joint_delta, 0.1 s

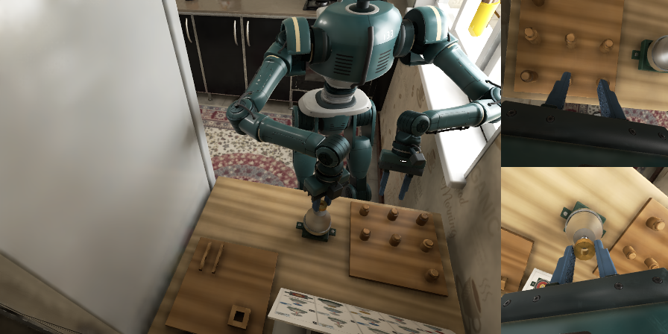R joints 71 37 -67 87 -106 100 -158, 518 -199 141, 0 0 -100, -40 92 0, 31. L joints 69 25 -80 107 -131 80 56, 490 16 125, 44 -19 -88, -40 -91 -1, 43. Torso joints 436. Base. Camera 987 -394 820, -68 0 -73, 6 100 -6

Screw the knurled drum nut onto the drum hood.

R498501497503499502503490 B500500500
